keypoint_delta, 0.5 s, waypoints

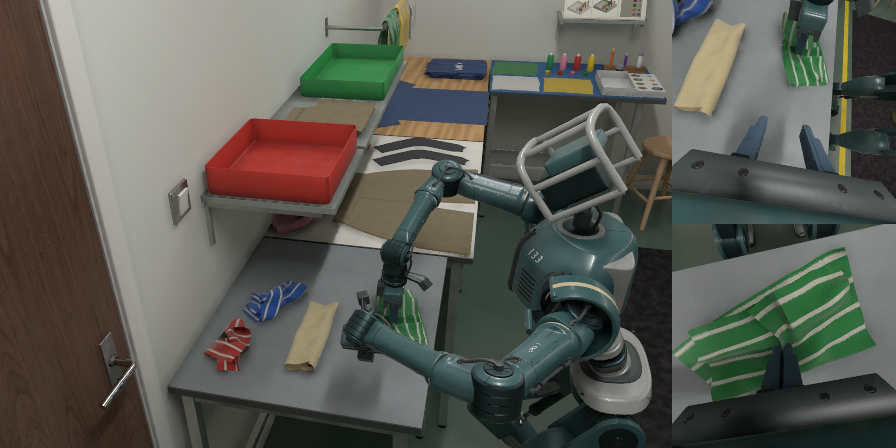R 131 1076 1318, 1 100 0, -19 0 -98, 2. L 60 969 1078, 14 79 60, 97 0 -23, 46. Base. Camera 1095, -1 51 86, 100 3 0

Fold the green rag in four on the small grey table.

R500500500499501496501501505 L500500500 B501559499
